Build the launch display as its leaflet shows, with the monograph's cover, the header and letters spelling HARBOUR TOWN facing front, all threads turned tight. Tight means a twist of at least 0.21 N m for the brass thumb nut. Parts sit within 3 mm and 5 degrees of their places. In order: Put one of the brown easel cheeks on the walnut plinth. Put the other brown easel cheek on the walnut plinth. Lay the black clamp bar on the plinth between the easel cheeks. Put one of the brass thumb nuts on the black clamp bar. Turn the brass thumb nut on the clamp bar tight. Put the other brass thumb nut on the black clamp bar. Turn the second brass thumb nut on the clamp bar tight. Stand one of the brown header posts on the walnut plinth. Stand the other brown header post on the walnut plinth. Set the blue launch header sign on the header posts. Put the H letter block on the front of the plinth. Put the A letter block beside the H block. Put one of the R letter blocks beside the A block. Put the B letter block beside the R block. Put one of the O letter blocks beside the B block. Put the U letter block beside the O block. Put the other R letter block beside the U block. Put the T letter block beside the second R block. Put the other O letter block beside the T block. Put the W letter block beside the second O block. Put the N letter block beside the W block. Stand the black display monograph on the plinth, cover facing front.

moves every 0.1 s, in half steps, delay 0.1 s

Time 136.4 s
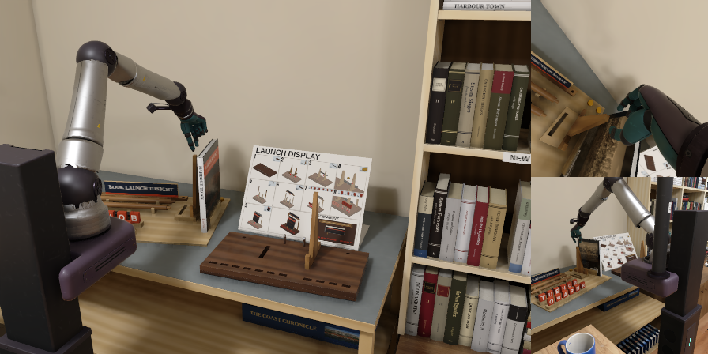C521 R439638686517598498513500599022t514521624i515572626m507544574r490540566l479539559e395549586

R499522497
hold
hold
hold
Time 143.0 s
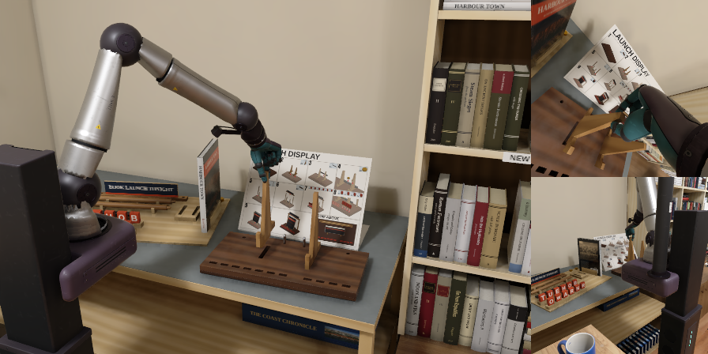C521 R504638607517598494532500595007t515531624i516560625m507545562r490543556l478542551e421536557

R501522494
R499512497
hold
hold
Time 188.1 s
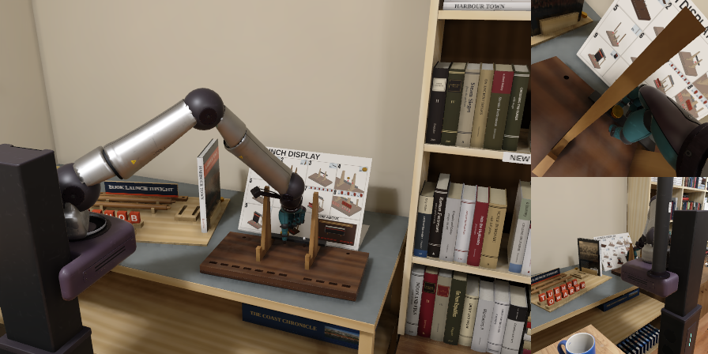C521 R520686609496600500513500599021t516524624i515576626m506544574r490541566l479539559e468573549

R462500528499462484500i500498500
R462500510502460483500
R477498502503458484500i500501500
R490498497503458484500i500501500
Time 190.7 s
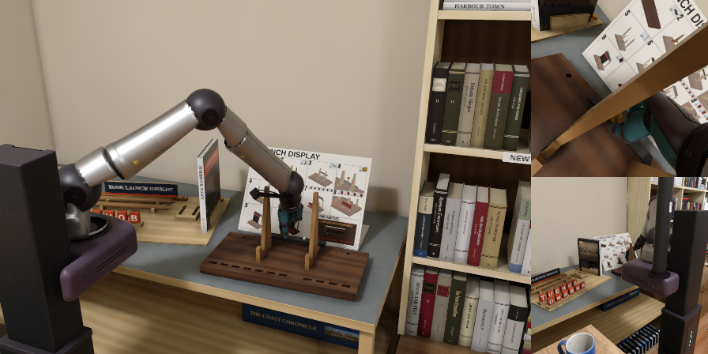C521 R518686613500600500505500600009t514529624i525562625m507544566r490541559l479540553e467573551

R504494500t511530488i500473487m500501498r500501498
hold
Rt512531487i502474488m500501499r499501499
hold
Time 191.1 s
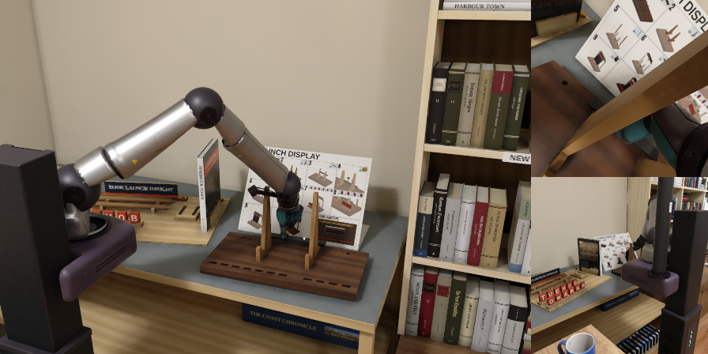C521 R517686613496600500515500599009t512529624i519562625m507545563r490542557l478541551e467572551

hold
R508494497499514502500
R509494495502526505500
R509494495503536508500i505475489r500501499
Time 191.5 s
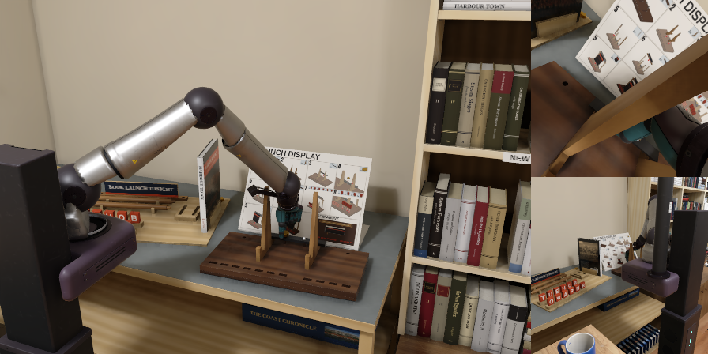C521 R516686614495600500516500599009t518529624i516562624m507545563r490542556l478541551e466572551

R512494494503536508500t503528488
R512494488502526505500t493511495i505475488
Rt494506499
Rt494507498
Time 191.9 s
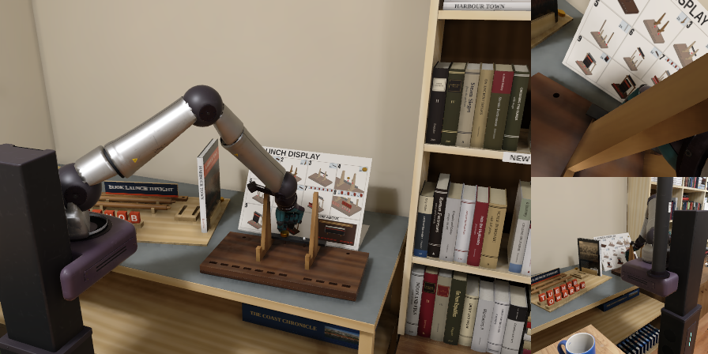C521 R516686615490599503533500594000t525552615i516555623m507545562r490543556l478541551e466571552

Rt494509497i505475488
Rt494509496i505474487
Rt494510495
Rt495506497i505477489m500500501r500500501
R510494485t492493503i501491496m500499505r500499502l500499501
Rt490477506i499508500m500499509r500498505l501498506
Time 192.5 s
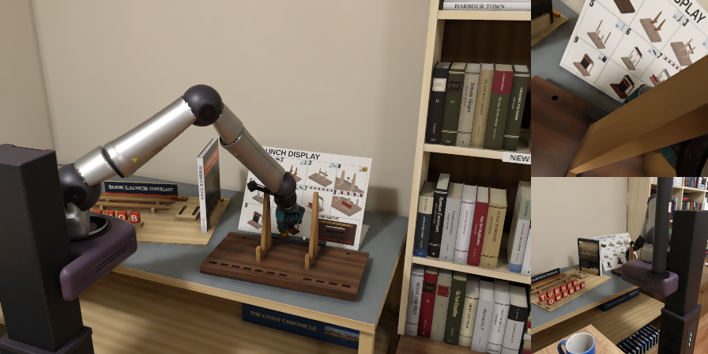C521 R516686615489599504535500594000t525552617i516555624m507545563r490543556l478541551e466571551

R510492485t490472507i499514501m500499509r500498509l501498505
Rt488467507i499515501
Rt485465506i499509501m500499503l500500502
Rt484466504m499500502r500500502l500500502
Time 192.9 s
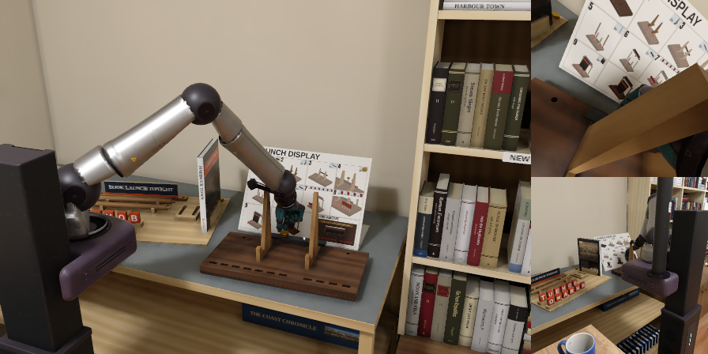C521 R516684615490599505536499593003t525538621i515569625m507544573r490540565l479539556e465570551

R505508489t484476501
R498502499500500500500t498500500l500500502
Rt504511500i500499500
Rt506514500
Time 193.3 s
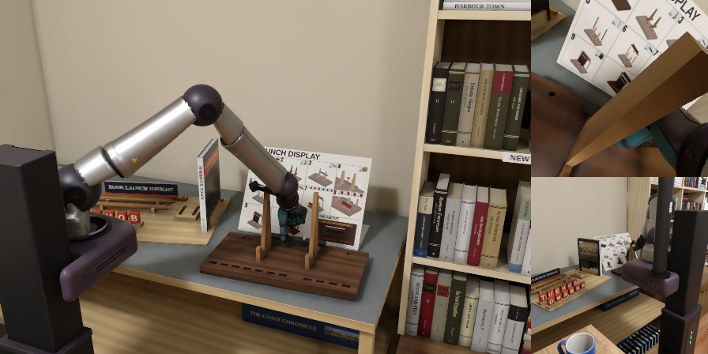C521 R518685613490599504536500593030t509512624i515570625m506544574r490540566l478539559e466570551

hold
R498500499t502504500
R497502501499494497500
R496502500496482494500
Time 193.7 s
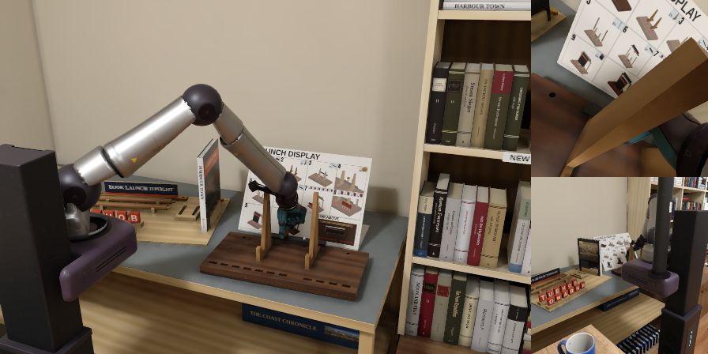C521 R518686613490599504536500593018t515523624i515570625m506544574r490540566l478539559e466570551

R496500500496470489500
R496498500497462488500
R496496500497460488500
R496496500498460486500e503508504
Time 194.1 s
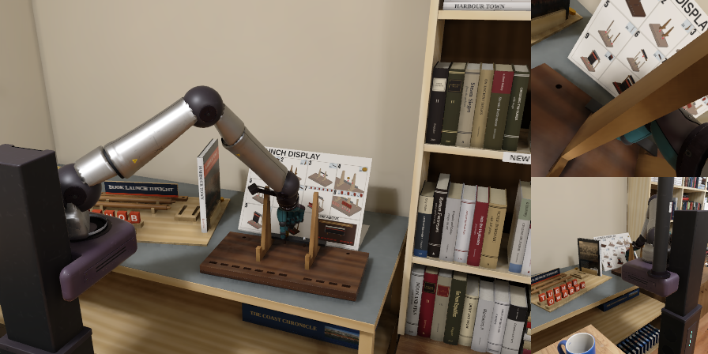C521 R517686613496600501520500598018t515524624i515570625m506544574r490540566l478539559e466571551

R496498500500462487500
R496498500500462487500
R495498497500462487500
R495498497502460486500
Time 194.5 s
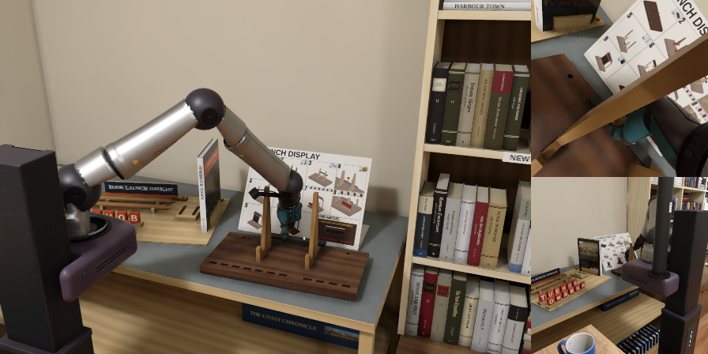C521 R517686613503600500497500600018t515524624i515570625m506544574r490540566l478539559e467573551

R495498497502460486500
R496498498504462487500
R496498498503468488500
hold
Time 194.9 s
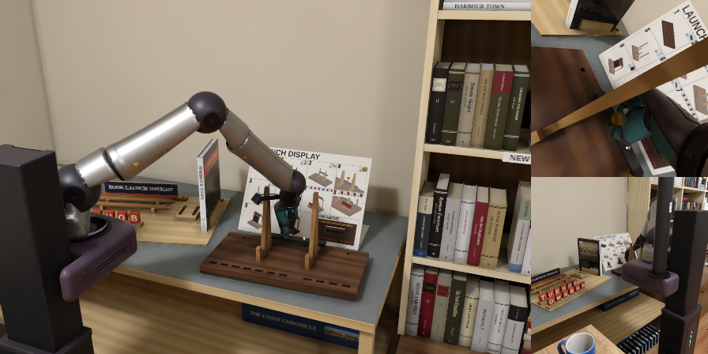C521 R517686613511599503475500597018t515524624i515570625m506544574r490540566l478539559e468574549

hold
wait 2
Rt500504500i500496500
R499498497
R500498496499502502500t500499500i500495500
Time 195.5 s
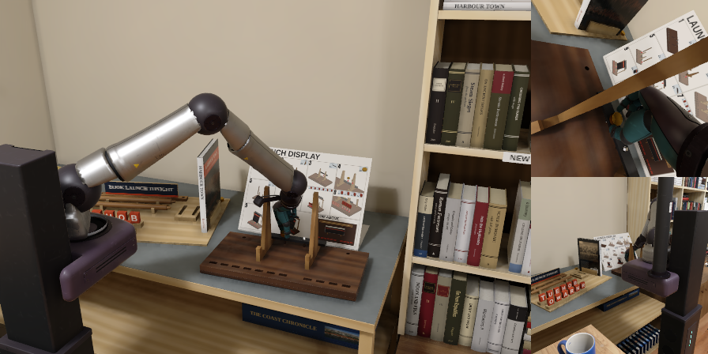C521 R517686613513599504469500595017t515524624i515569625m506543574r490540566l478539559e469575548

Ri500495500
R498498499499504502500i500495500
R498500499499508502500t501507499i501494498r500500499l501500500
R499498497497516505500t502520495i503483494m500500497r500500497l501500498
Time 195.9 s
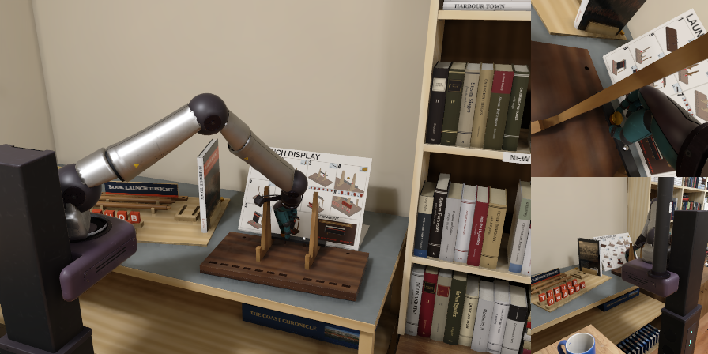C521 R517686613512599504470500595016t515523624i515565626m506544574r490540566l478539559e469575549

R499498497497526510500t503531490i505473488
R501498498498534513500t503530489i505471487r500500497l501500497
R501496498498536513500t505530489i506470487m500500497r500500497
R503496499498538513500t506530488m500500497l501500498
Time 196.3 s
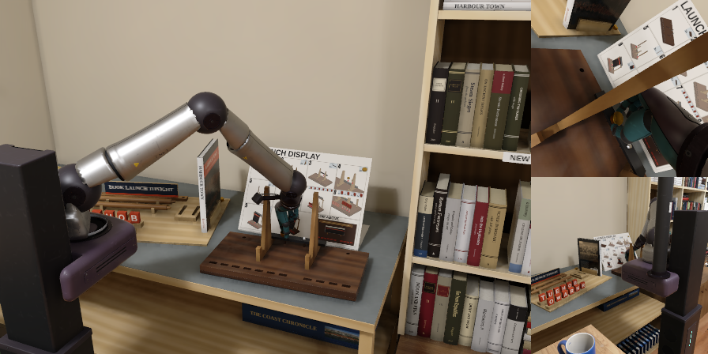C521 R517686613508600501482500598011t513528624i515563625m506544571r490540563l479539557e468574549

R504496497498538513500t508531488i506472487m500500497r500500497l500500498
R504496497499538511500i505472488m500500497l500500498
R506496496501536512500
R504496497501528507500t511531488m500500497r500501497l500501498
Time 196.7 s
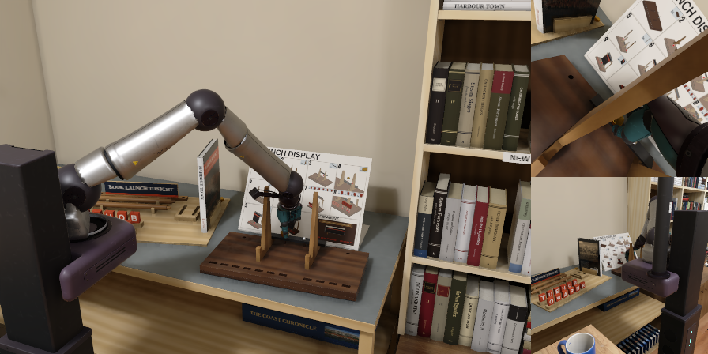C521 R517686613500600500503500600011t510528624i515563625m506544568r490540560l479539554e467573550

R496496498
Ri504471487m500500497l500501498
R494496499
Rt510529489m500501498r500501499l500501499
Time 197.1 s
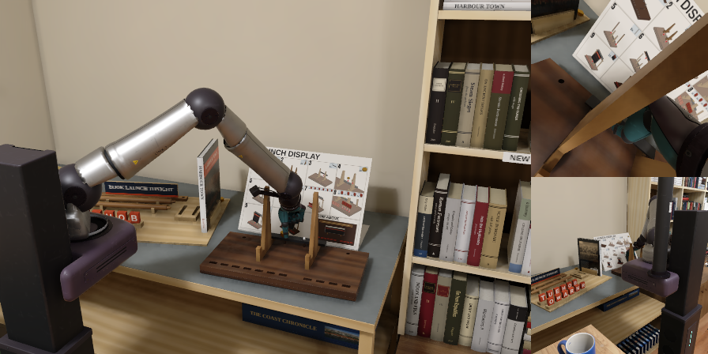C521 R518686613497600501515500599009t511529623i517563625m506544565r490541558l479540552e467572550

hold
R496496500501506503500
R496496498501518507500t511529488r499501499
R496496498502528510500
R496496498502534510500
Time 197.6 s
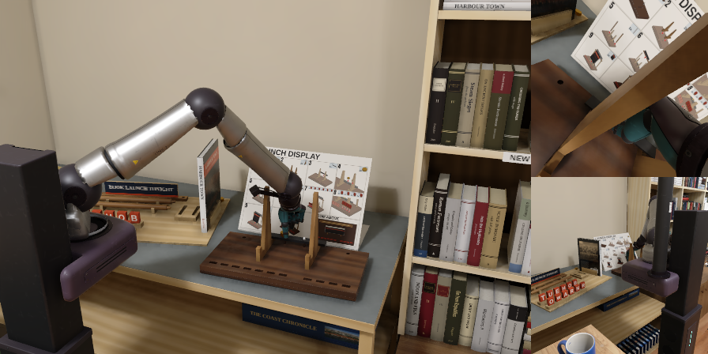C521 R518686613495600501519500598009t511530623i515563625m506545563r490542557l478541551e467572550

R494496499503530508500e491490509
hold
Rt514528489
hold
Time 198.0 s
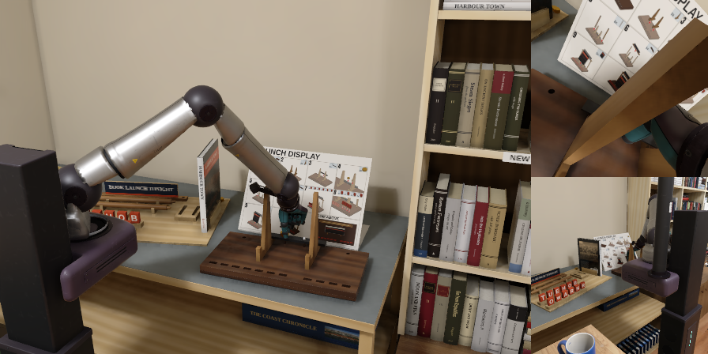C521 R519686613491600503535500594008t510530623i515563625m506545563r489542556l478541551e466571551

hold
R491496500502512505500
R492496498503520508500
R492496498502520505500t515528488i505472487
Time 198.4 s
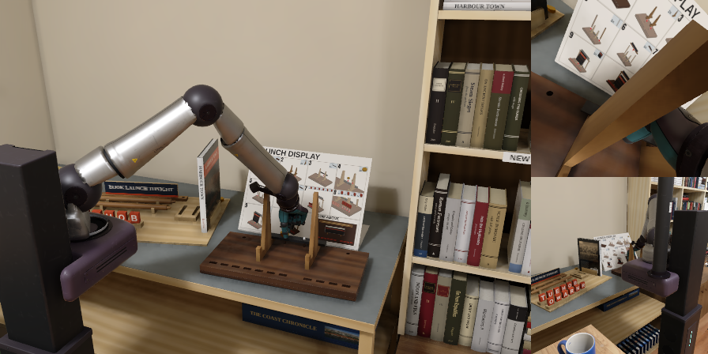C521 R519686613490599504538500592008t510530623i515563625m506545563r489542556l478541551e466570551

R493498501501512503500
Rt516528489
R490496502t516528489i503471487
hold
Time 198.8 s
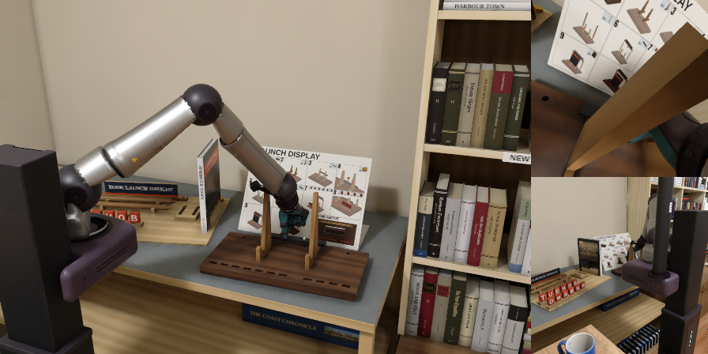C521 R519686612489599506545500589008t511531623i517563625m506545563r489542556l478541551e465570551

hold
Rt509515496i501484495
R490494502t500501500i501500500
Rt500498500i501502500
Rt501497500i501504500
Rt502497500i501503500
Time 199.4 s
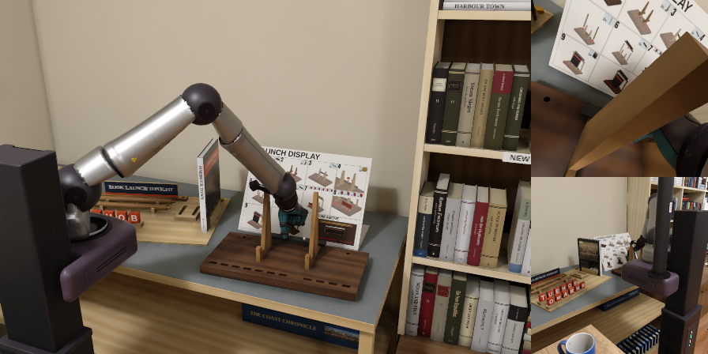C521 R518686613488599506545500589011t509529623i517566626m506545563r489542556l478541551e465570551

hold
Ri501499500
hold
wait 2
R498500499500498500500
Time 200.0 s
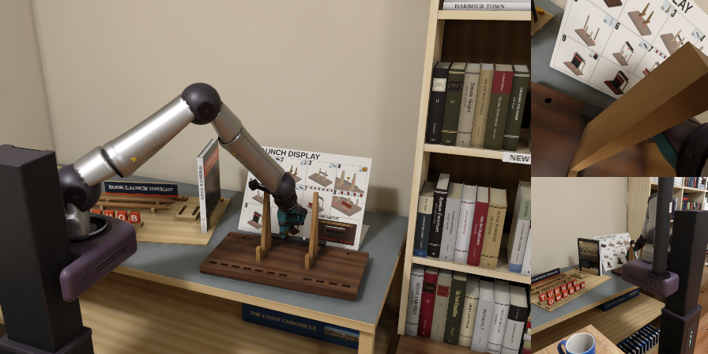C521 R518686613488599506545500589015t510526623i518567625m506545563r489542556l478541551e465569551

R498500499499488497500
R496500500498476495500
R496498500498468490500
R496498500497464488500
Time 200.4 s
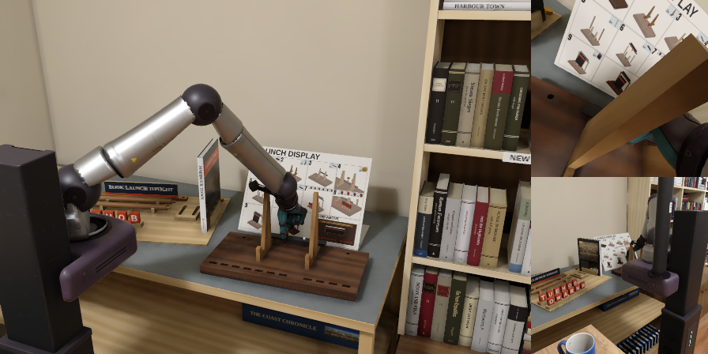C521 R518686613490599504537500593015t511526623i518567625m506545563r489542556l478541551e465570551

R496498500497462488500
R496498500497462488500
R496498498497462488500
R495498497497462488500
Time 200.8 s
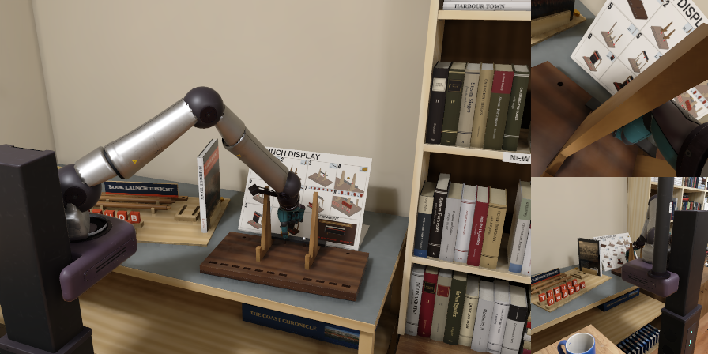C521 R518686613496600501516500599015t511525623i518567625m506545563r489542556l478541551e466572551

R495498497500462487500
R494500499500462487500
R495500497502462486500
R496498498502462486500
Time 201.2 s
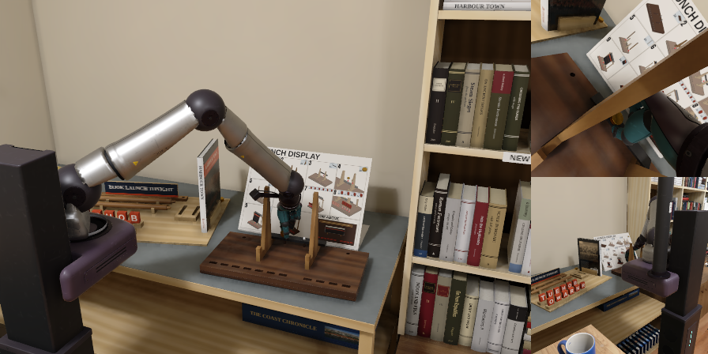C521 R517686613504600500494500600015t511526623i518567626m506545563r489542556l478541551e467573550

R496498498502462486500t501499500i499501500m500499502r500499502l500500502
R495498497502464487500m500499504
R496498498502474492500t502499500i499501500m500499505l500500502
Rt502499501i498501500m500500506r500500502l501498504
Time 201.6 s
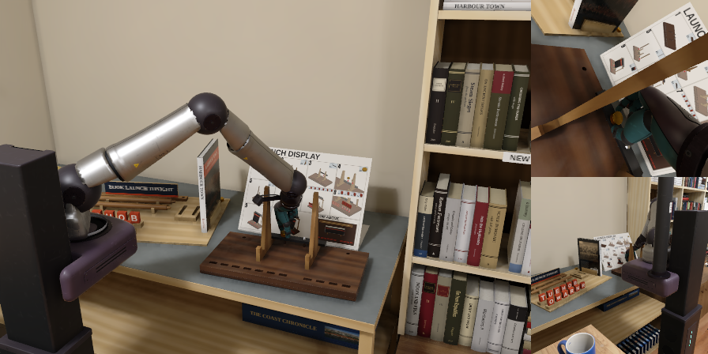C521 R517686613512599503472500596016t511525623i518568626m506544566r490541558l478541553e469575548

Rt503499501i498501500m500500506r501497504l501498504
Ri498501500m500500505r500499506l500500503
Ri499501500m500500502l500500503
Rm500500502r500501503
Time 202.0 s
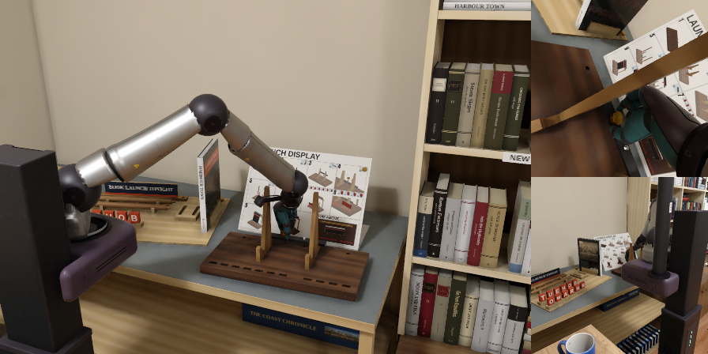C521 R517686613512599504469500595017t514524624i515569626m506543572r490540563l478540557e469575548

R496498498501500498500t501505500i500495500m500500502r500500502l501499502
hold
R496498498501502498500t501505500i500494500
Rt500501500i500498500
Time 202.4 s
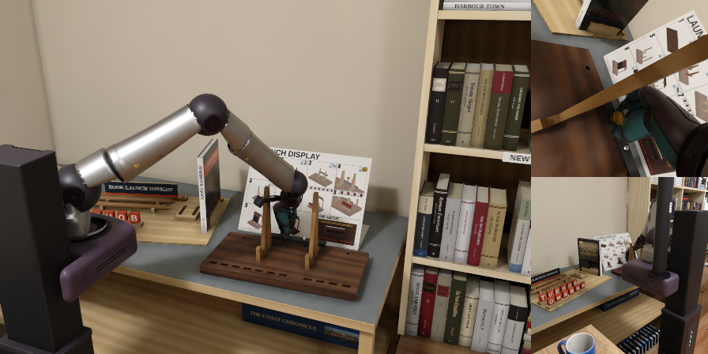C521 R517686613513599504469500595013t515527624i515566626m506543574r490540566l479539559e469575548

R498498499500504500500t501512497i502487496m500500499r500501499l500500499
R498498499499504502500t502524492i504476491m500500497r500500497l500500497
R498498499498512504500t503532487i505469486l501500497
R498496499498522508500t504531487m500500497r500500497
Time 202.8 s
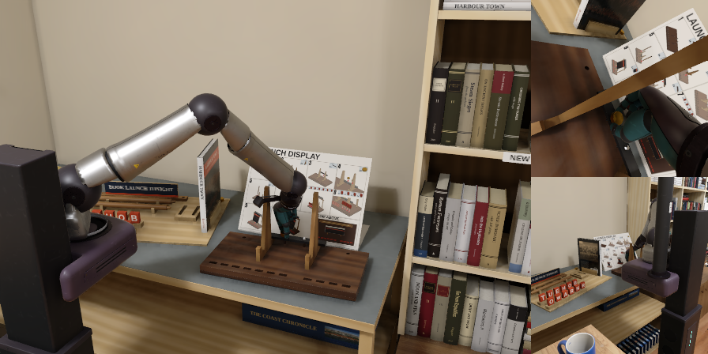C521 R517686613513599504471500596010t515529624i516564625m506543572r490540564l478539557e469575548

R500496500497530510500t504531487i504469486m500500497r500500497l501501498
R500496500498536513500m500500497l501501498
R500494500498536513500t506531487m500500497r500500497l500500498e490488517
R500494500498538513500t508531487m500500497l500500498
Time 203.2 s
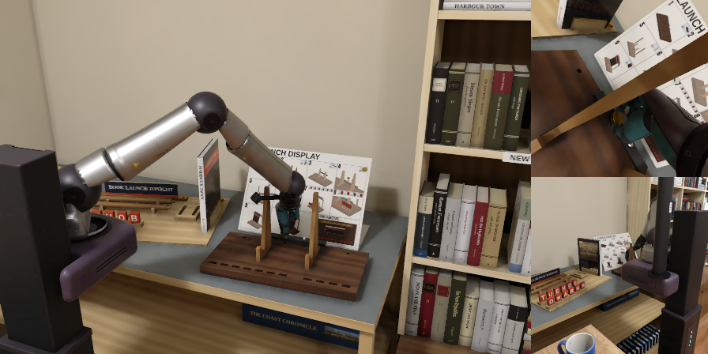C521 R517686613506600501488499599009t512529624i518564625m506543569r490540561l479540555e468574549

R502494501498538513500m500500497r500501497l500500498
R503496499500538513500
R503496499500532509500t512531487i503471486m500500497r500501498l500501498
hold
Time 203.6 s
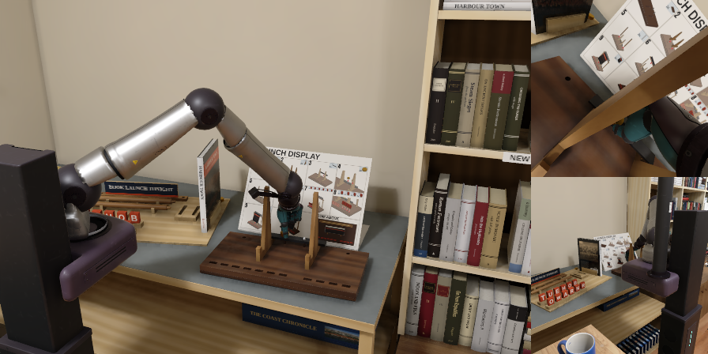C521 R517686613498600501509499600009t509529624i518563625m506543565r490541558l479540553e467572551

R501496498499510502500t515532487i503471487m500501498r500501499
hold
hold
Rt517533487i505472488r499501499l500501500
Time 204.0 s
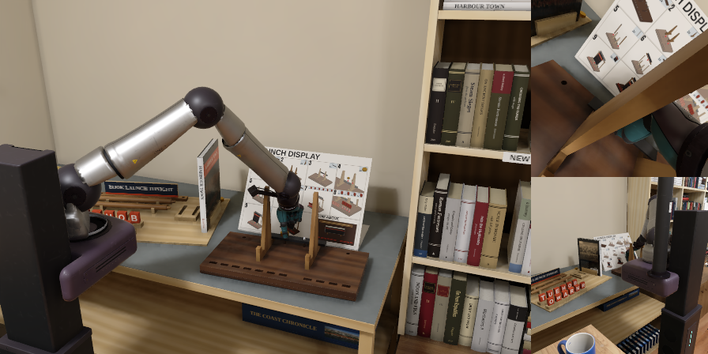C521 R517686613496600501514500599010t508528624i516563625m506544563r490542557l478541551e466572551

hold
R504496497500508500500
R504496497501516503500
R504496497500520504500
